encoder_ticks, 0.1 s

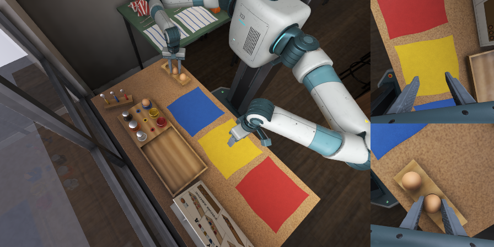R joints 70 51 -82 136 76 -93 31, 421 -222 37, 0 0 -100, 80 -60 0, 43. L joints 92 74 -83 130 -84 95 -33, 436 379 166, 0 -1 -100, 100 1 0, 66. Torso joints 665. Base. Camera 767 482 892, -22 -37 -91, -86 52 -1
2847,2631,1111,3595,2909,986,2395,43,3090,2887,1098,3528,1088,3134,1672,66,665,0,0,2048

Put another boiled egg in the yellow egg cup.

2855,2631,1117,3598,2921,981,2398,40,3090,2888,1098,3528,1088,3134,1672,66,665,0,0,2048
